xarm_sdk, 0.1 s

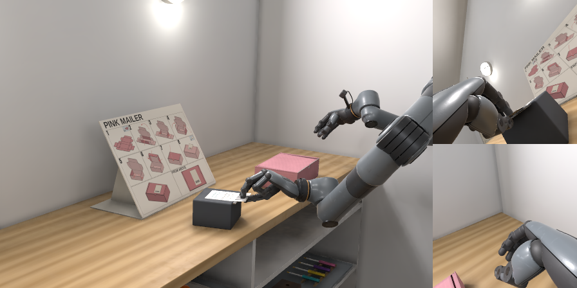R 581 -208 997, 56 37 -74, 55 -83 0, 18, tips 17 29 124, 25 64 125, 6 64 124, -14 64 121. L 536 449 932, 67 52 -53, -42 -32 -85, 0, tips 17 -38 123, 24 -54 125, 6 -55 126, -13 -42 57. Base. Camera -144 1747 1406, 50 -84 -22, -85 -52 2
right.set_servo_cartesian([581.4, -207.9, 997.1, 179.8, -42.3, 33.7])
right.set_gripper_position(163)
right.move_thumb(16.5, 29.1, 123.6)
right.move_index(25.1, 64.3, 124.9)
right.move_middle(5.6, 63.8, 124.5)
right.move_ring(-14.1, 63.9, 120.7)
left.set_servo_cartesian([536.3, 449.2, 931.8, -121.8, 0.4, -52.5])
left.set_gripper_position(0)
left.move_thumb(16.7, -38.4, 123.4)
left.move_index(24.1, -54.1, 125.2)
left.move_middle(5.6, -55.2, 125.7)
left.move_ring(-13.5, -41.9, 57.4)
base.move(0.0, 0.0, 0.0)

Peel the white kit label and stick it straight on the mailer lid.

right.set_servo_cartesian([580.6, -208.0, 997.7, 179.7, -42.3, 33.7])
right.set_gripper_position(162)
right.move_thumb(16.5, 29.2, 123.6)
right.move_index(25.0, 64.7, 125.0)
right.move_ring(-14.3, 63.5, 120.9)
left.set_servo_cartesian([524.9, 445.7, 934.5, -122.2, 0.3, -52.5])
left.set_gripper_position(2)
left.move_thumb(17.3, -45.0, 121.3)
left.move_index(23.4, -48.9, 123.4)
left.move_middle(5.6, -50.0, 123.3)
left.move_ring(-13.3, -41.3, 57.8)
